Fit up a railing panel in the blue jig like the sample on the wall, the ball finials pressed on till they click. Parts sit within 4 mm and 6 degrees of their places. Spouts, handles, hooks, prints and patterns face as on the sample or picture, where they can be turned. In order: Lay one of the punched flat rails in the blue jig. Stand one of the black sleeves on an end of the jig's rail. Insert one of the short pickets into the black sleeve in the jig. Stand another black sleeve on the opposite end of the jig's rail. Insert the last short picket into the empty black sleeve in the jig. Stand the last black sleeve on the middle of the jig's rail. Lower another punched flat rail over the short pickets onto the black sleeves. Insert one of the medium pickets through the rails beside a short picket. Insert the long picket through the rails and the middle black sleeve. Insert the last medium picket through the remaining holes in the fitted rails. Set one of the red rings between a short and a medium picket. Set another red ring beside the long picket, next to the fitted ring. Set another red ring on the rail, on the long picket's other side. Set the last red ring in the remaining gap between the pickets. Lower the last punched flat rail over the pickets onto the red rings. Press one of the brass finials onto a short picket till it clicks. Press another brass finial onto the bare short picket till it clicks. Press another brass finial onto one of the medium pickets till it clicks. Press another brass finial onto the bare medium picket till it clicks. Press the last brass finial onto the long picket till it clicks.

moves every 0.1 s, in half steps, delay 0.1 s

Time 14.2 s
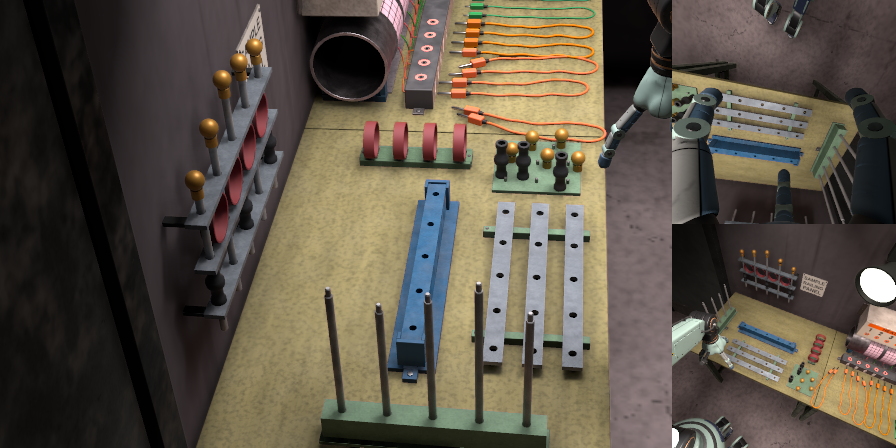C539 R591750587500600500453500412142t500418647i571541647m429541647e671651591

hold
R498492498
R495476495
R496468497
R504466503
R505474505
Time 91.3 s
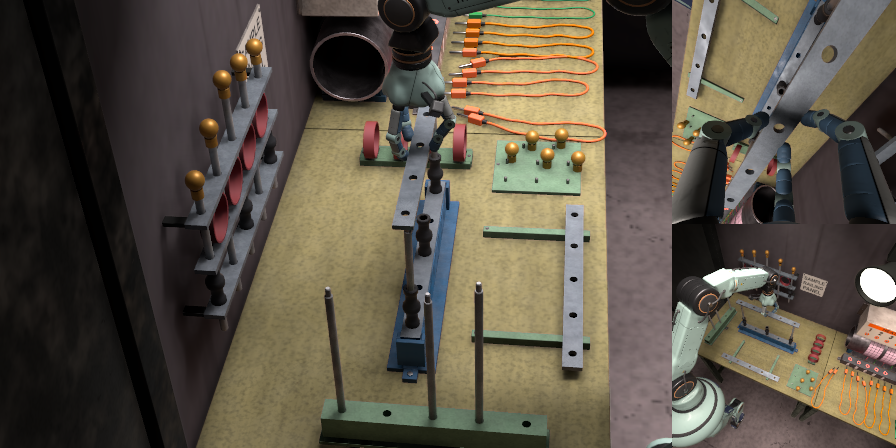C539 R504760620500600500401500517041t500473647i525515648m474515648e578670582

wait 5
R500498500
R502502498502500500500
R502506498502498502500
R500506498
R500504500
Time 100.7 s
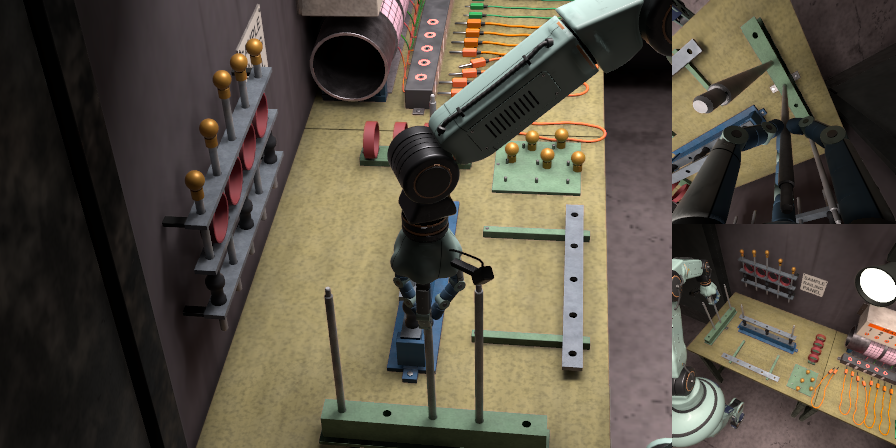C539 R503763533500600501406500465005t500491646i510506646m490505646e580666551

R510442578t500521486i472483477m528485478
R514454595
R516456595
R516456593
R516456593
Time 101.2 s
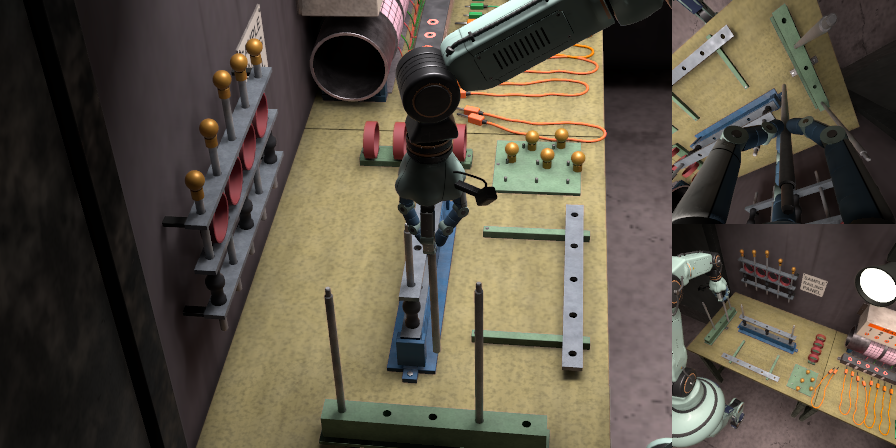C539 R506751556500600500406500465005t500491645i510506646m490505646e589660559

R514456595
R512456595
R502454595
R488458589
R476464575
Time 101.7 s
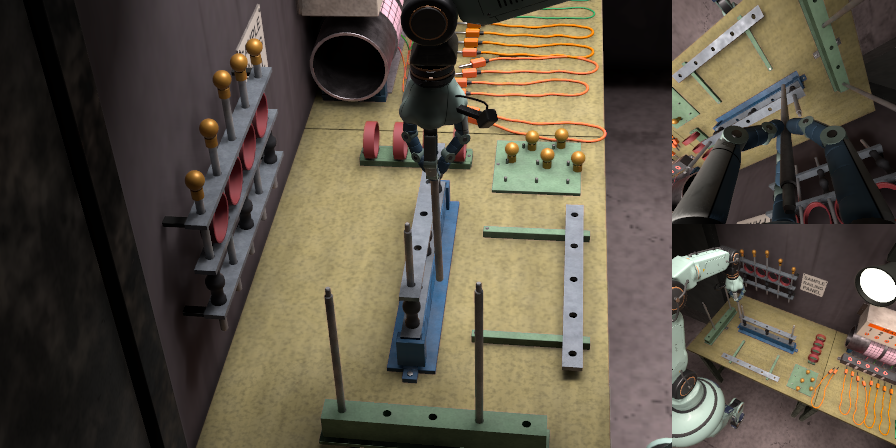C539 R507738584500600500406500466005t500492645i510506646m490505646e592659566

R468472562
R471486546
R477498533
R487508518
R495514505500500500500
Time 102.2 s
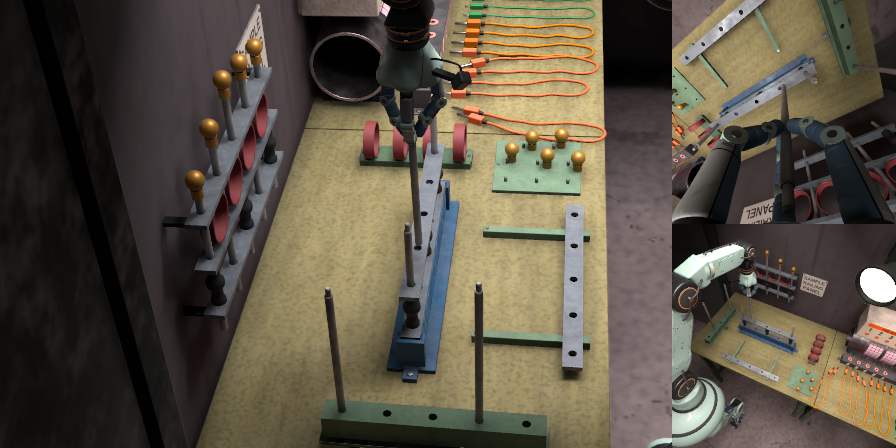C539 R501737594500600501406500466005t500492645i510506646m490505646e584664570

R500510500
R502504500
R500500500
R500500500
hold
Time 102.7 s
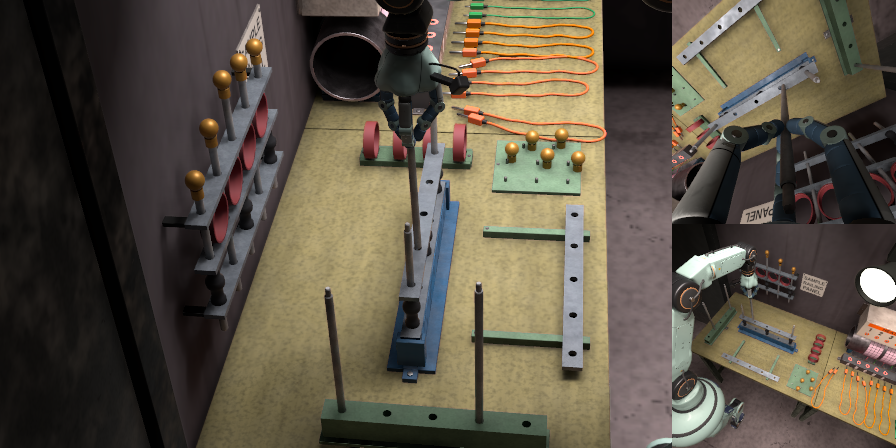C539 R501738594500600501406500466005t500492645i510506646m490505646e584664571

hold
hold
hold
hold
R500502512
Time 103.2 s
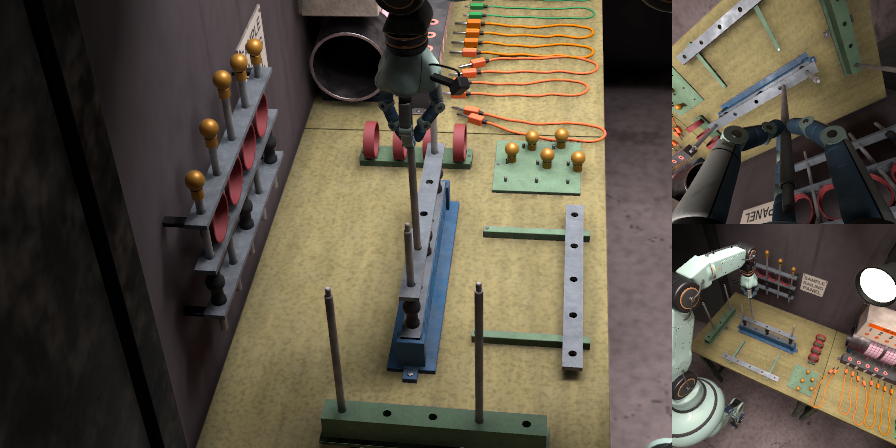C539 R501739594500600501406500466005t500492645i510506646m490505646e584664571

R501508522
R501512518
R500514510
R500514502
R500512500
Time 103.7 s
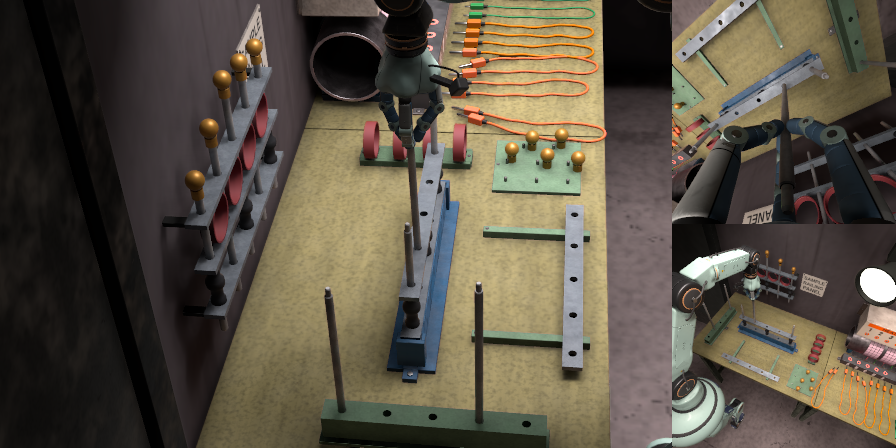C539 R501742598500600500406500466005t500492645i510506646m490505646e583665572

R500506500
hold
hold
R504516499
R506534499500500502500
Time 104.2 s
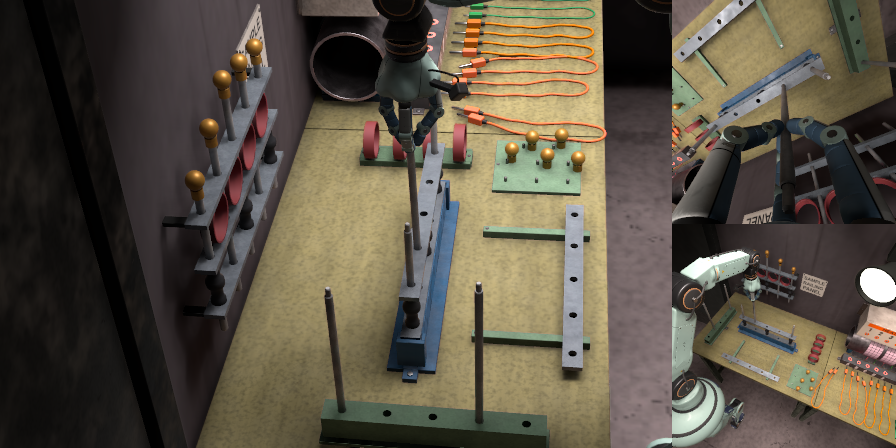C539 R501745598500600501406500466005t500492645i510506646m490505646e583665572

R506552501499500504500
R506560503499500504500
R504560503t500520487m529486477
R502554500500500502500
R500540500
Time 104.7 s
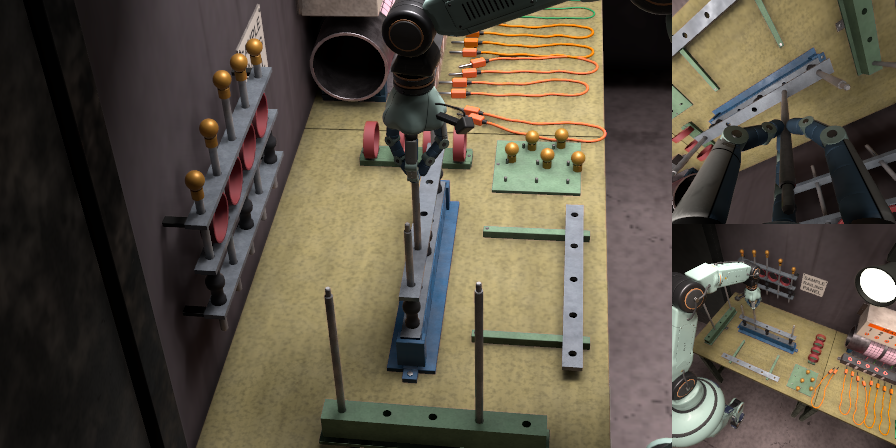C539 R502760598498600500406498466005t500492645i510506646m491506646e581666573

R500526500
R500518500
R500516498
R500510498
R500502500
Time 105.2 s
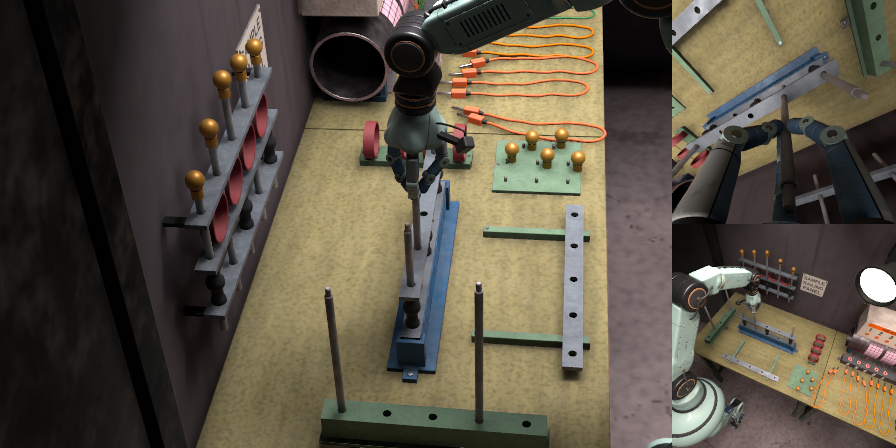C539 R502766598498600500406498466005t500492645i510506646m491506646e580667573

hold
hold
R500514500
R500530500
R500540500
R500540500
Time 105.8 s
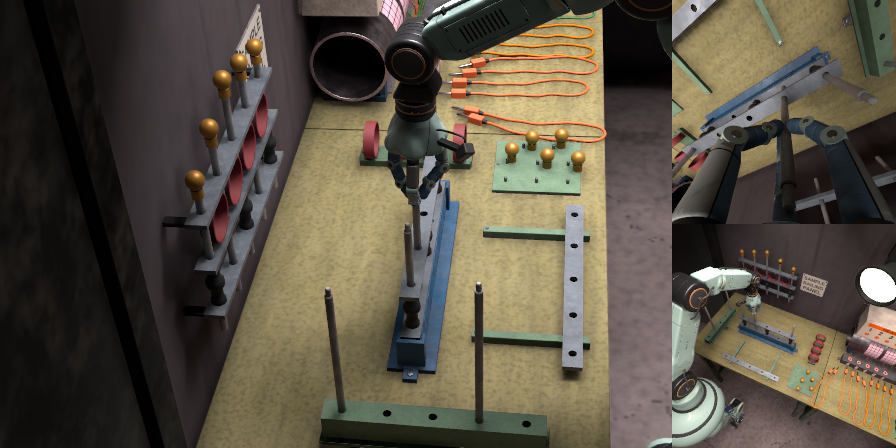C539 R502772598498600500406498465005t500492645i510506646m491506646e578669574

R500532500
R500520500
R500508498
hold
R500498500
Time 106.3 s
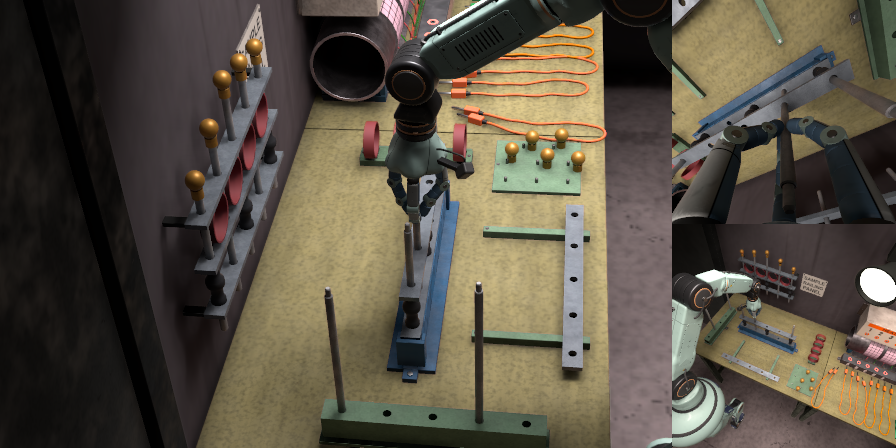C539 R502777598498600500406498465005t500492645i510506646m491506646e576670575

hold
R500500500t500515491i478486483m522488484
Rt500505498i492495496m508496496
R500500500t500499500i501500500m499501500
Rt500497500i503502500m498502500
Rt500496500i504502500m496502500
Rt500487500i510506500m490506500
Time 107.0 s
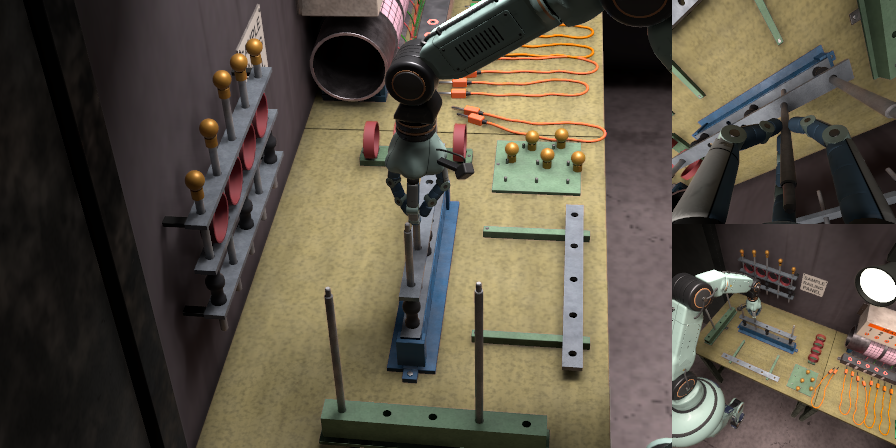C539 R502777598497600500406498465012t500488646i513508646m488507646e575670575

Ri508504500m491505500
Ri505503500m494503500
hold
R500496500t500497500i503501500m497502500
R500480500
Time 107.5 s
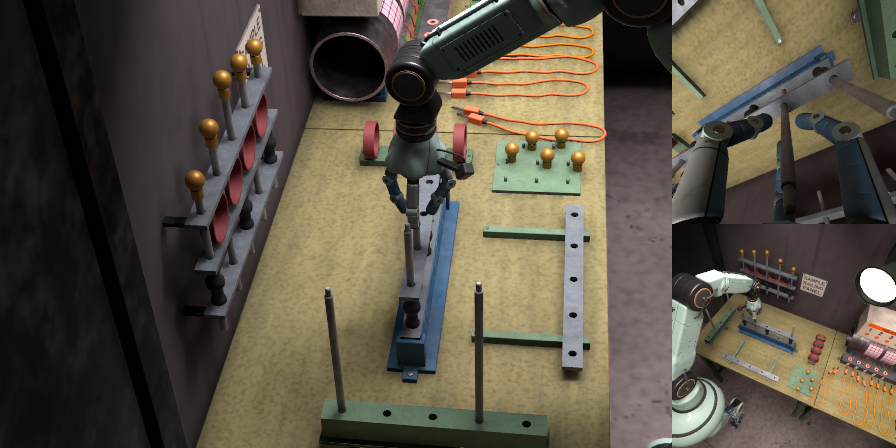C539 R502777598497600500406498465032t500476646i521512647m479512646e576670575

R500458500i502501500
R500432500
R500414498
R503404492500500498500
R508408477
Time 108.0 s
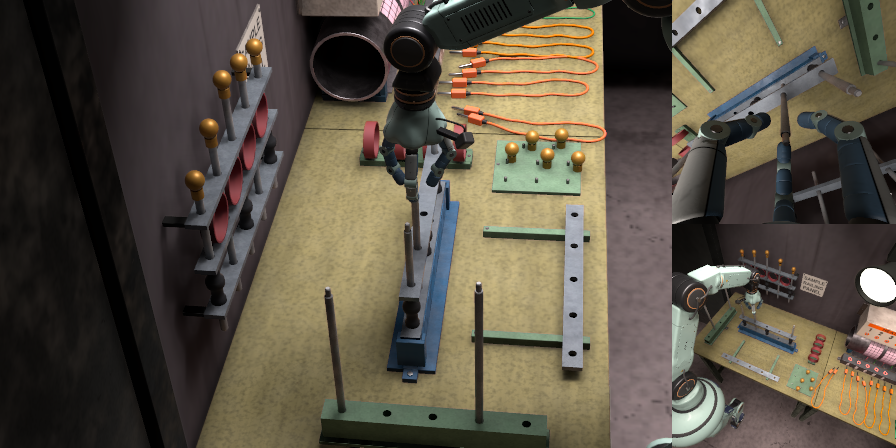C539 R502758597498600500406498466037t500474646i523513647m477513646e582665572

R513438443
R521470412
R526486399
R526486397
R524486396498500498500
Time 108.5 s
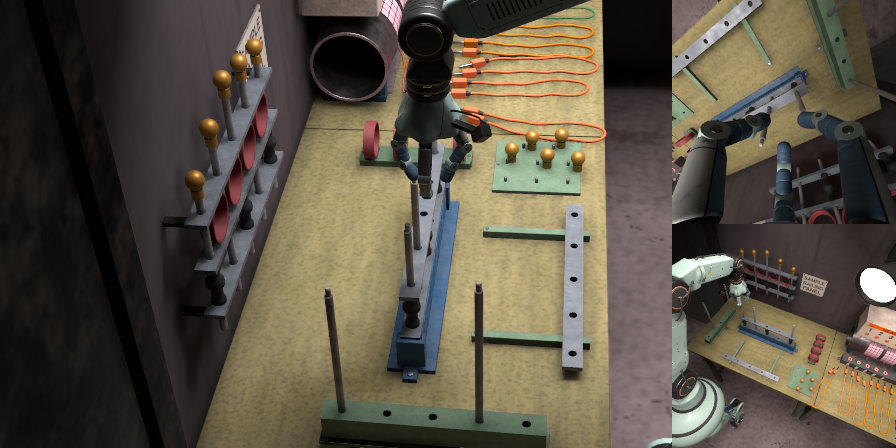C539 R508748572498600501406498466037t500474646i523513647m477513646e592659564

R524486398
R524486398
R526484397
R526486397498498498500
R525486401
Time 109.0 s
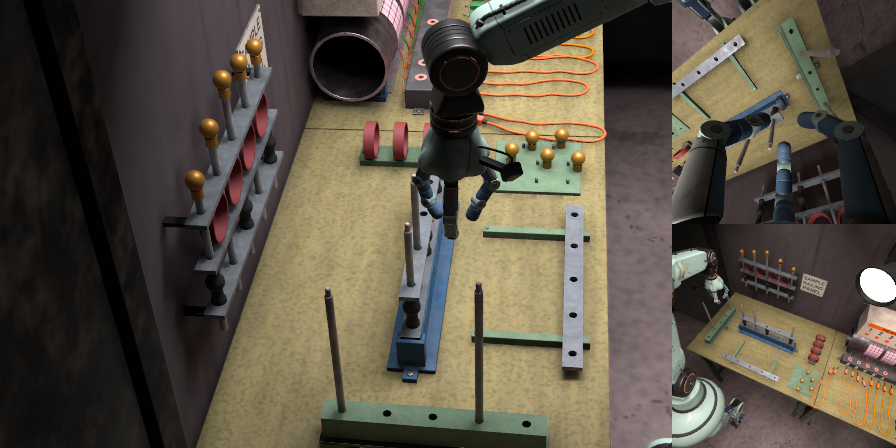C539 R515744546499600501406499465037t500474646i523513647m477513646e598656558

R521490414
R517494428
R512506447
R507516465500500498500
R505520483
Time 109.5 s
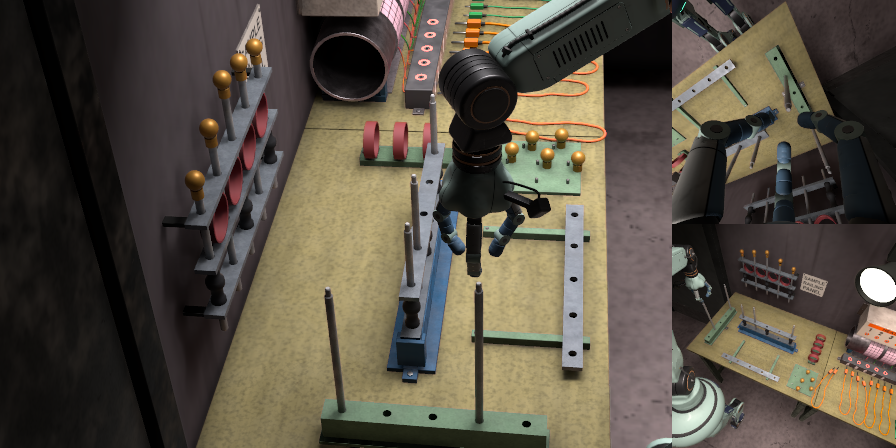C539 R519744529500600501406500465037t500474646i523513647m477513646e599656554

R501516494498500500500
R500510498
R500506500
R500504500
hold
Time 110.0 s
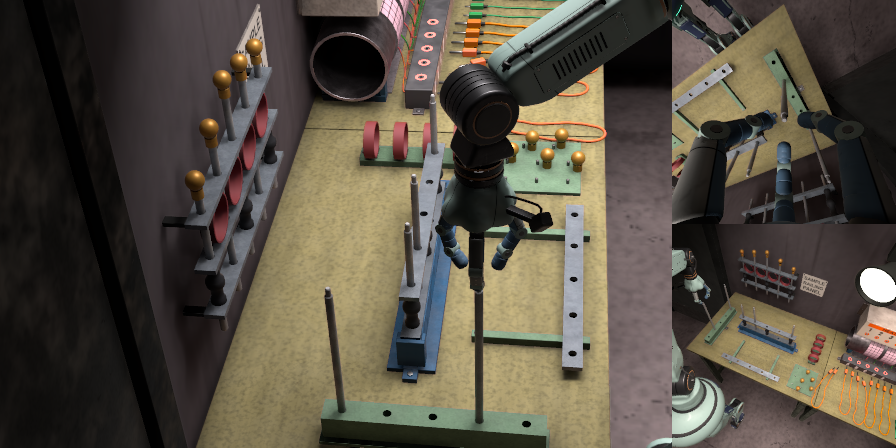C539 R519747528500600500406500465037t500474646i523513647m477513646e598657554

hold
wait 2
R500528500t500504500i496498500m503498500
R500558500
R498578502t500504500i496498500m503498500
R498582502t500504500i496498500m503498500
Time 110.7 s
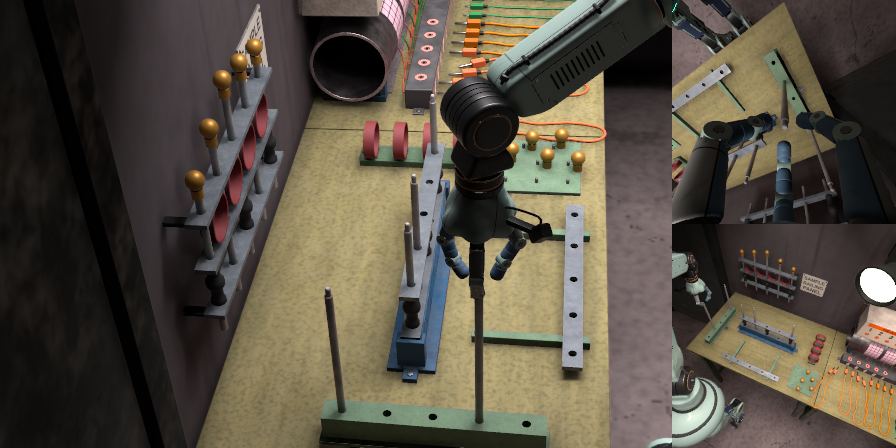C539 R519755528500600500406500465030t500477646i520511647m479512646e594658553

R500572500t500504500i496498500m503498500
R502558500t500504500i496497500m503498500
R500536500t500504501i496497500m504498501
R500520500t500504501i496497500
Rt500504500i495498500m504498500
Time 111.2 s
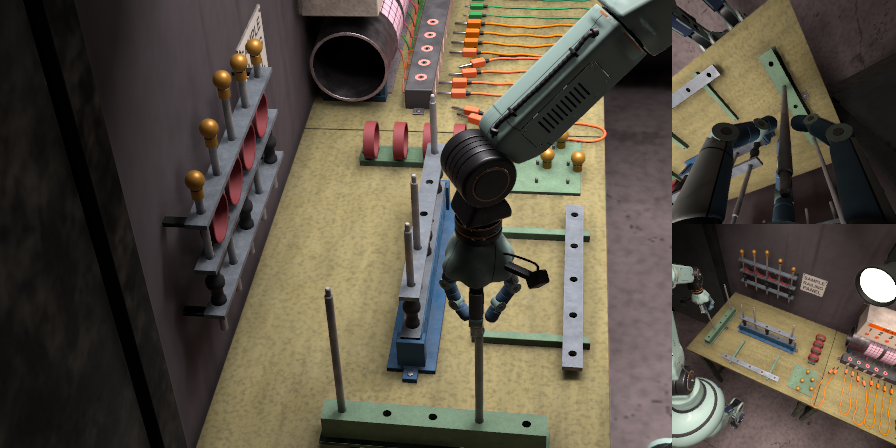C539 R519771528500600500406500465017t500484647i514508647m484509647e589661551

Rt500506500i495498500m505497500
Rt500506500i495497500m505497500
Rt500505500i497498500m505497500
Rt500502499i498498499m502499499
Rt500510494i487492491m513492492
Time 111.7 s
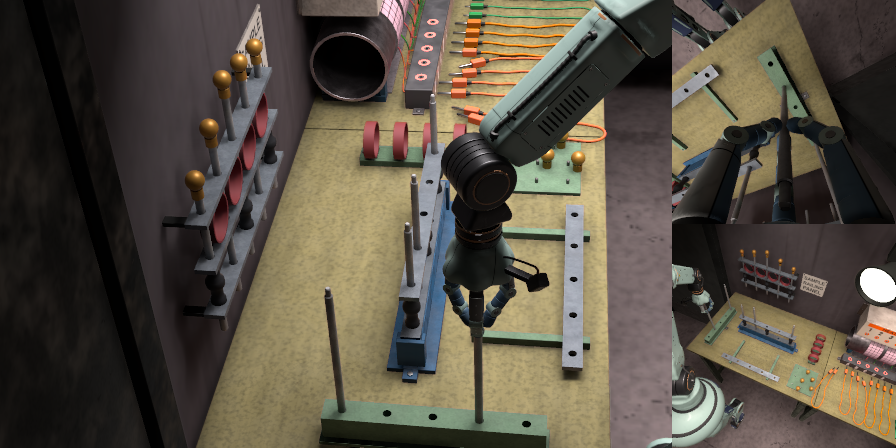C539 R519771528500600500406500465008t500489648i510507648m488507648e589661551

R500498500t500518488i477486482m523487483
R500482500t500519488i476486482m523487483
R500460500t500518489i477486483
R499434504t500520488i475485481m525486481
R500418514t500522486i472484477m528484478
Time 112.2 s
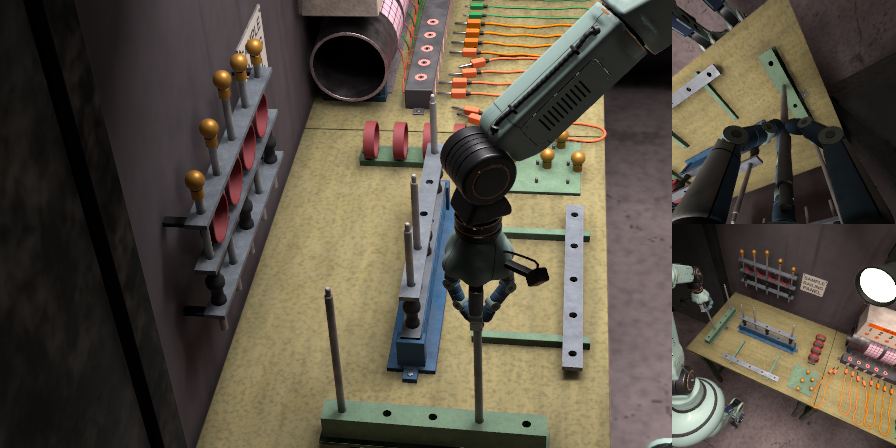C539 R519766528500600500406500465005t500491646i509506646m489506646e592659552

R503430547t500523485i471483476m529484477
R504452581
R503464600
R503466602
R501468599
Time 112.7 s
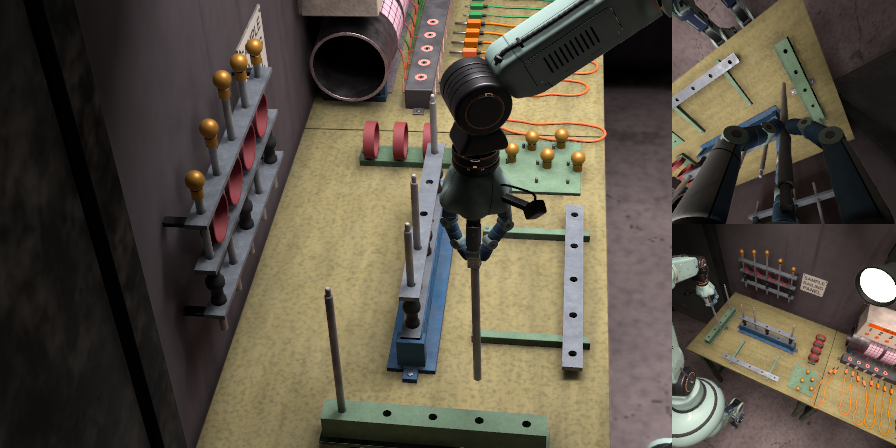C539 R520751547500600500406500465005t500491646i509506646m489506646e601655559

R499468597
R495466600
R491466600
R483466601
R479466600
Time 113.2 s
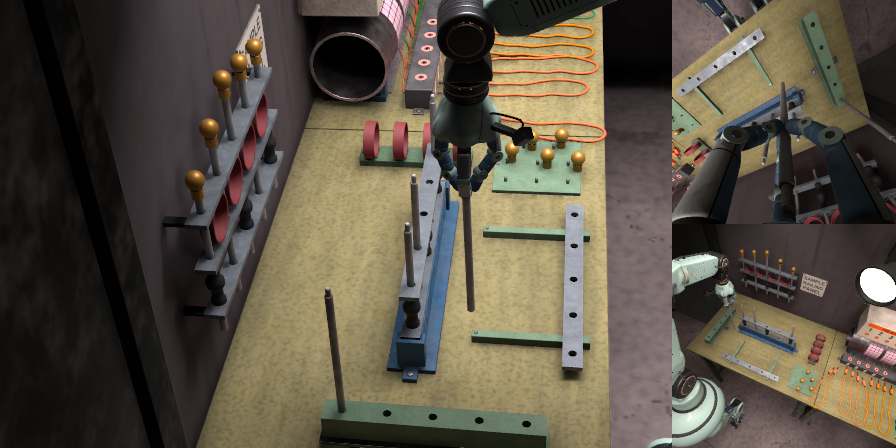C539 R518742574500600500406500465005t500491646i509506646m489506646e601655564

R473466597
R469466594
R467468594
R466468592
R470472578
